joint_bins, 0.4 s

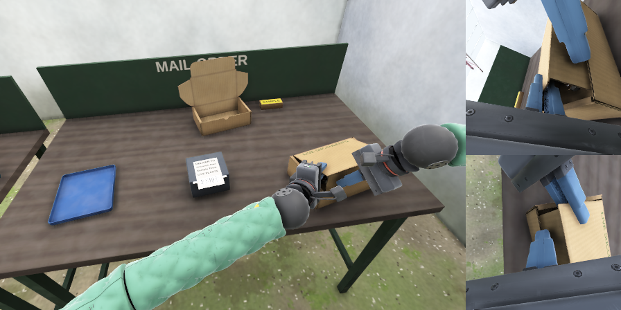R joints 99 44 -89 127 78 -65 -16, 664 -15 926, 38 41 -83, 88 13 46, 0. L joints 78 52 -81 129 25 -30 -16, 721 18 935, 62 -76 -20, -32 -2 -95, 5. Torso joints 469. Base. Camera 313 350 1416, 73 -14 -67, -21 -98 -3

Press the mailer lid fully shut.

140 136 136 117 172 114 106 1 127 128 128 128 127 128 128 1 128 128 128 128
